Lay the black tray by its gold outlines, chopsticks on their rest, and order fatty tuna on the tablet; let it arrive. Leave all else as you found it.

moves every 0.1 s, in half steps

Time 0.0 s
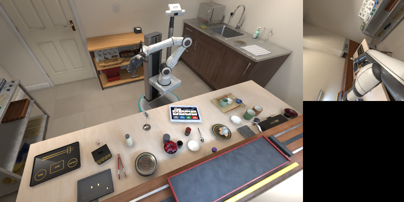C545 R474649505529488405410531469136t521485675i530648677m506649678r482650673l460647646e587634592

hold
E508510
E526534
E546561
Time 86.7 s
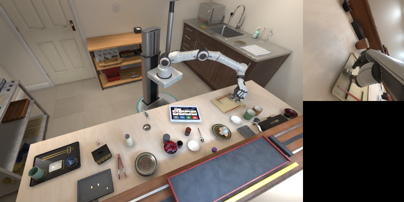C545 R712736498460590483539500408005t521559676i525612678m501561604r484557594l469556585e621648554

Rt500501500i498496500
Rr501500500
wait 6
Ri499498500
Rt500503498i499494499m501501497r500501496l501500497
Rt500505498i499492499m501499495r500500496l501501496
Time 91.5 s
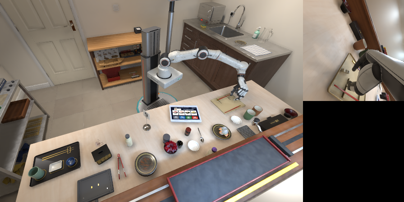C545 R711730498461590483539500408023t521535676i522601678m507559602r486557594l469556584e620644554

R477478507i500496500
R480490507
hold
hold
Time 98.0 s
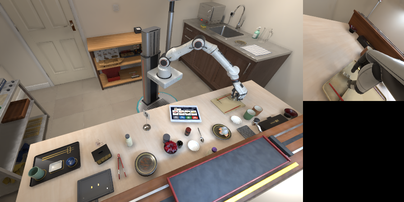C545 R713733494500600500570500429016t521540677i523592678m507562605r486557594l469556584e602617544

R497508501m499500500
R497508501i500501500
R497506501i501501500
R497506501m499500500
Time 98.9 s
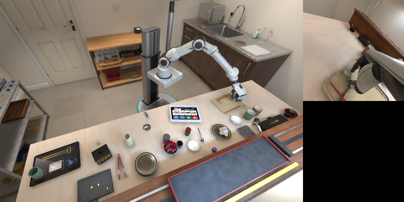C545 R713736494500600500570500429016t521540677i525592678m506562606r486557594l469556584e603619544

Ri498501500
Rm499500500
Rm498500500
Ri498502500
R498496499m498500500
Rm497500500
Ri500502500
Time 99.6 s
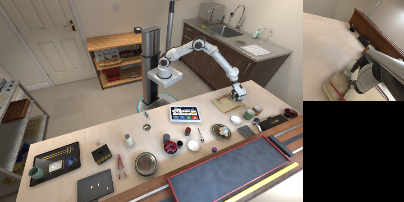C545 R713736494500600500570500429016t521540677i525592678m504562606r486557594l469556584e603619544

R497496501i503501500m497500500
Ri503501500
Ri502501500m498500500
Rt500502500i500503500
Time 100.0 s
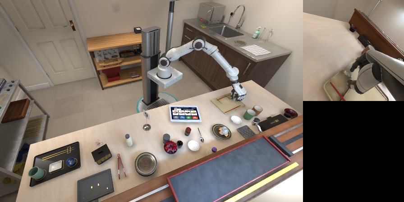C545 R713736494500600500570500429016t521540677i530593678m502562605r486557594l469556584e603619544

Rt500505500i499501500
Rt500505500i499502500
Rt500505500
Rt500504500
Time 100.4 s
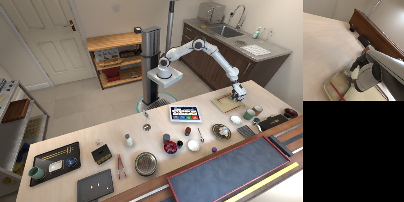C545 R713736494500600500570500429011t521546677i530595678m502562605r486557594l469556584e603619544

Rt500504500i499501500
Rt500504500i499506500
Rt500504500
Rt500504500i499506500
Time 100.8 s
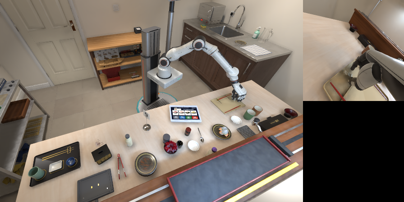C545 R713736494500600500570500429009t521551677i530601678m501562605r486557594l469556584e603619544

Rt500504500i499505500
Rt500504500i499505500
Rt500504500i500504500
Rt500504500i500504500
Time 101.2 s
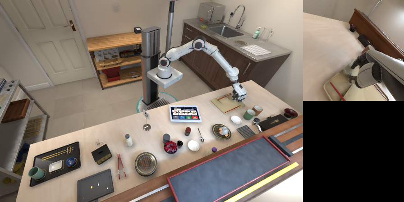C545 R713736494500600500570500429007t522556677i530608678m501562605r486557594l469556584e603619544

Rt500503500i499504500r499500500
Rt500499500
Rt500502499i499497500m500500498r500500498l501500499
Rt499502500i499498500m501500500r500499500l501500500
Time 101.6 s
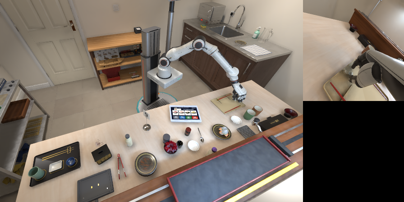C545 R713736494500600500570500429007t522558676i529611678m501562605r485557593l469556584e603619544

Rt500502500i499498500m500500501r500500501
Ri499499500r500500501
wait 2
Ri499498500
hold
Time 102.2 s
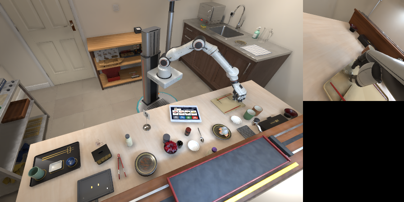C545 R713736494500600500570500429005t522560676i529610678m501562605r485557594l470556584e603619544

Rt500498500i499503500
Rt500502499i499499500m500500499r500500499l500500499
Rt500499500i498501500m500501500r500500499l501500500
Rt500501501i498498500r500500501
Rt500500501i499497500m500500501r500500501l501500501
Ri499497500
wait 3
Ri498497500
Rt500503499i498499500m500501500r500500499l500500499
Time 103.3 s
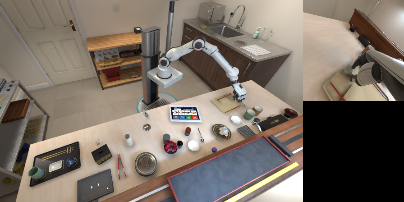C545 R713736494500600500570500429005t521560677i527610678m502561605r485557594l470556585e603619544

Rt500500499i498501500l501500500
Ri499497500l501500500
hold
Ri499497500
Ri499497500
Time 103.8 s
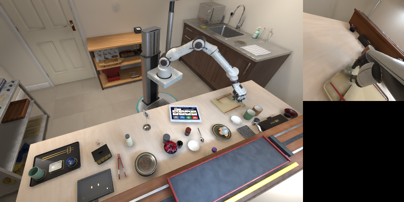C545 R713736494500600500570500429005t521560676i526611679m502561604r485557593l470556584e603619544

Ri498497500
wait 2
Rt500496500
hold
Rt500500499i499498499
Rt501505499i499495499m500501498r501501497l500500497
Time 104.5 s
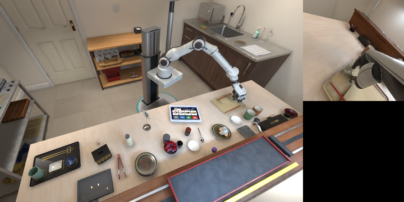C545 R713736494500600500570500429007t521558676i526610678m502561604r485557593l470556584e603619544

Rt501508498i499492499m500499495r501500496l501500496
Rm500499495r500500496l501501496
Rm500499495r500500496l501501496
Rt500502500m500500495r500501496l501501497
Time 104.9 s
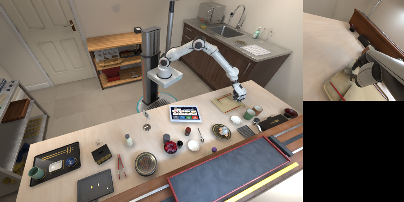C545 R713736494500600500570500429000t522564674i525603677m502560598r486557587l470557578e603619544

Ri499498500m500500495r500501496l500501497
Rt499491503i498502501m499501506r500499507l500499506
Rt499495503i498499501m499501510l500498508
Ri498498500r500500507
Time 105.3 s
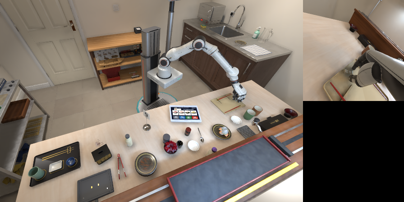C545 R713736494500600500570500429003t521559677i524607679m501560602r486556593l470555584e603619544

Rt500501500
Ri499495499
Rr499500500
Rt500478500i500488500m500501502
Rt500476500i499491500
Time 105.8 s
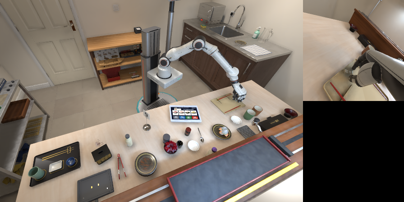C545 R713736494500600500570500429006t522555677i525606678m501559602r485557594l469555585e603619544

Rm500501501
Ri498492499
R497494501i498493499m500503503
R497486501m500502502
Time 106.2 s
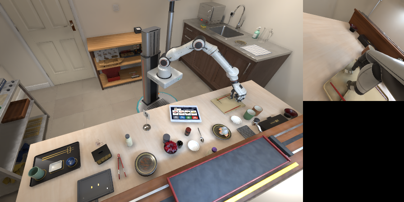C545 R713736494500600500570500429023t521536677i524604679m501558601r485557594l469555585e603619544

R498476499m500503503
R498466496m501502502
R496464491m501503503
R495472481m500502502
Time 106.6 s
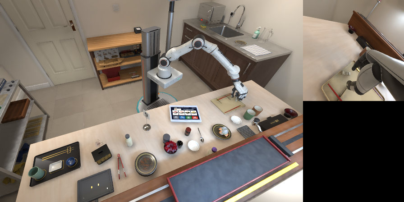C545 R713730493500600500570500429023t521536677i524603678m502558601r485557594l469555585e601616544

R495484476i500494500m500503504
Rm500502503
Rm500503504
Rm500502502
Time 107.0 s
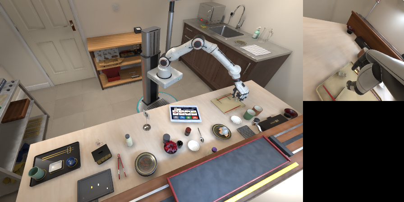C545 R713728490500600500570500429024t521536677i525604679m501559601r485557594l469555585e601616543

Rm500503503
Ri500493499m499503503
Rt500497501i500498501m499502505
Rt499484503i501509502m500504521
Rt500467502i504528501m501521551
Rt501463499i505531498m503566569r499500500
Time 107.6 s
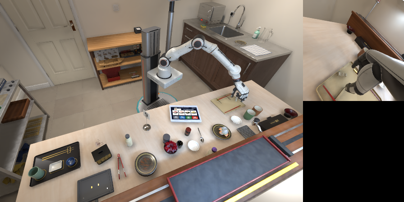C545 R713728490500600500570500429051t521518680i529622681m506560627r485557594l469555585e601616543

Rt501467495i506526496m499580550
Rt500480496m500561518
Ri502508499m503528502
Rm503511500
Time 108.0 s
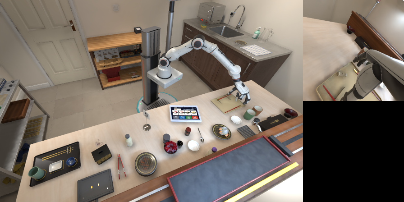C545 R713728490500600500570500429136t521485675i535647677m504642678r484557594l469555585e601616543

hold
Ri499500500m502502500r499500500
Ri497500500m501489500
Ri493500500m499457491
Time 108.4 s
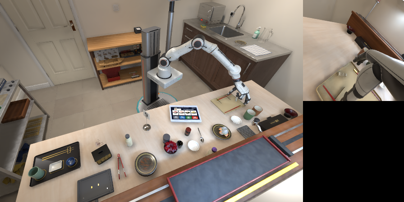C545 R713728490500600500570500429136t521484675i533649677m507645678r484557594l469555585e601616543

Ri490500500m499426462
Ri491499500m501434441
Rm510467447
Rm501490470
